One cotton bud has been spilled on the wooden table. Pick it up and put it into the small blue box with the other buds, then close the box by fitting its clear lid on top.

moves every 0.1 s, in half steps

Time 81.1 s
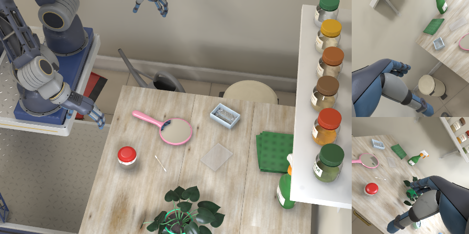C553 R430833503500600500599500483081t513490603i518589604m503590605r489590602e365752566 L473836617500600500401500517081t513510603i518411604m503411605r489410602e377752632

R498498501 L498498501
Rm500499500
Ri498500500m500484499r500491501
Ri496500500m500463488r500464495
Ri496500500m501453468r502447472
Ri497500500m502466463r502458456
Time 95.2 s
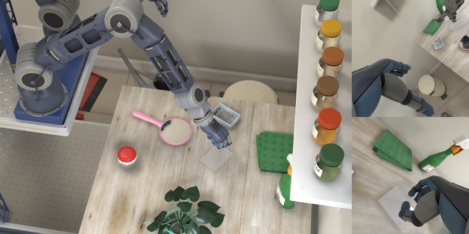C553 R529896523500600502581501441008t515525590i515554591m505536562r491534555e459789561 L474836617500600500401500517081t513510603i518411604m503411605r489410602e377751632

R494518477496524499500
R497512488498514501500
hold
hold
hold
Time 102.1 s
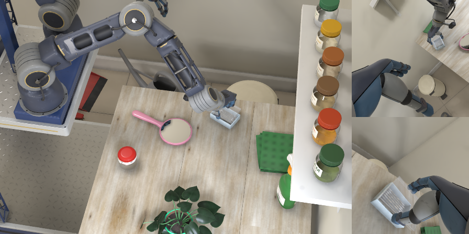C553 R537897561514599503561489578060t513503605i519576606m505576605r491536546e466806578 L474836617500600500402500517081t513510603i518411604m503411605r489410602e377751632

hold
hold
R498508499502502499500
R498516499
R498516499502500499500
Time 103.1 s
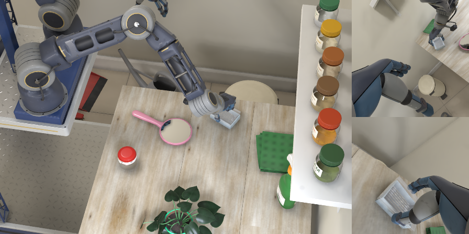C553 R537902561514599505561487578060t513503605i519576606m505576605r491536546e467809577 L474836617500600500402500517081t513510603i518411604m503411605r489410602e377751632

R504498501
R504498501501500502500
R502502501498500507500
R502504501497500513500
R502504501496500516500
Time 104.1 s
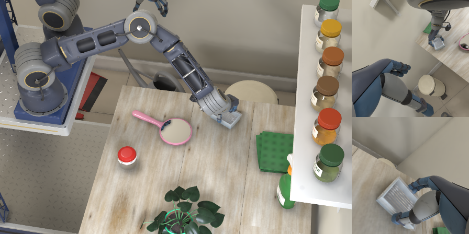C553 R539905562500600502563498578060t513503605i519576606m505576605r491536546e469814577 L474836617500600500402500517081t513510603i518411604m503411605r489410602e377751632

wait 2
R498502499t501521499i500490500m499490499
R498500499t500507500i500497500m500497500
Rt500499500i500501500m500501500
R498498501500498500500t500497500i500503500m500503500
R498486501t500495500i500505500m500505500
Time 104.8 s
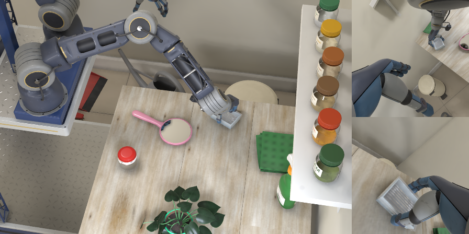C553 R539904562500600502562499579066t513500605i520579605m505579605r491536546e469814576 L474836617499600500401499517081t513510603i518411604m503411605r489410602e377751632

R498468501500500500500t500489499i500511499m500511500r500499504
R496448501t500491499i500507499m500508500r500498506e488472509
R492434500t500495499i500503500r500499507e483462513
R482420503e475446513
R469410507r500500503e465432516
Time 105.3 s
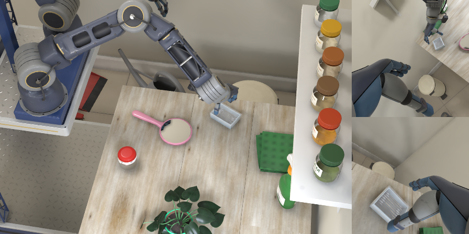C553 R536888562500600501562499578081t513491604i520587605m505587605r492534554e465804579 L474836617500600500401499517081t513510603i518411604m503411605r489410602e377751632

R454416506e460430519
R446428508
R451446509
R458460507
R474478505
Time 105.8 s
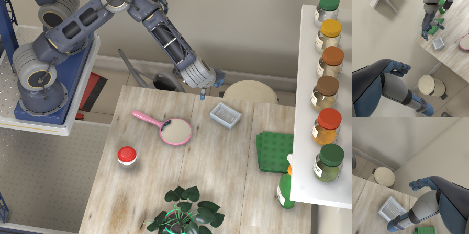C553 R524873564501600502562498578081t513491604i520587605m505587605r492534555e454788583 L474836617499600500402499517081t513510603i518411604m503411605r489410602e377751632

hold
hold
hold
hold
hold
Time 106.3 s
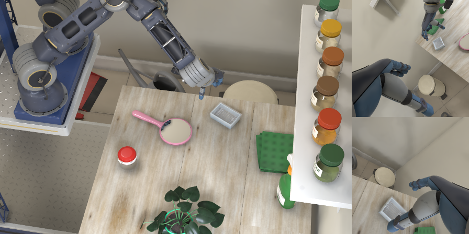C553 R524873564500600502562499578081t513491604i520587605m505587605r492534555e453787583 L474836617500600500402499517081t513510603i518411604m503411605r489410602e377751632

hold
hold
hold
hold
hold
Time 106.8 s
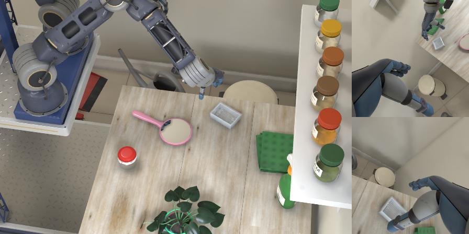C553 R524873564500600502562499578081t513491604i520587605m505587605r492534555e453787583 L474836617500600500401500517081t513510603i518411604m503411605r489410602e377751632

done
